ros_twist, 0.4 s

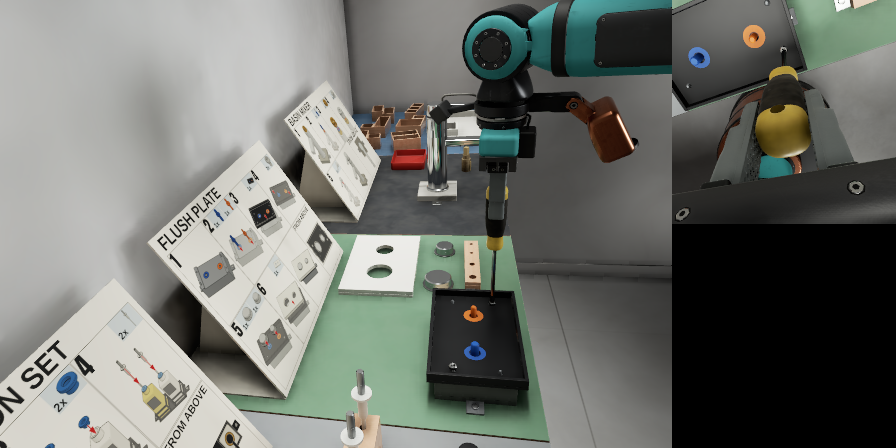R 478 -428 228, 0 0 -100, -46 -89 0, 31. Camera 772 187 552, -8 -89 -45, -98 15 -10

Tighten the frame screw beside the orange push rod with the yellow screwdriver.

twist: {linear: {x: 0.003, y: -0.002, z: 0.005}, angular: {x: 0.01, y: 0.00, z: 1.73}}
gripper: {position: 0.023}
